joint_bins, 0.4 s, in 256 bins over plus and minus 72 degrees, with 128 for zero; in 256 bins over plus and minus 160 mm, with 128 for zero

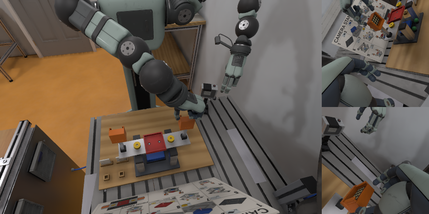R joints 116 -5 47 53 10 -53 -71, 565 101 247, -5 -1 -100, 7 100 -1, 33, tips 13 8 104, 13 70 105, 5 37 62, -9 34 55. L joints 171 42 -9 126 9 -11 -62, 436 294 225, 0 1 -100, -86 52 0, 44, tips 13 -11 104, 20 -68 105, 5 -68 105, -8 -34 55. Torso joints 745. Base. Camera 844 -40 635, -65 13 -75, 20 98 0

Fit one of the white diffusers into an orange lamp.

134 133 130 133 130 128 132 35 128 138 128 128 122 128 128 128 128 128 128 128 128 128 128 128 128 128 128 141 128 128 128 128 128 128 128 128 128 128 128 128 128 128 128 128
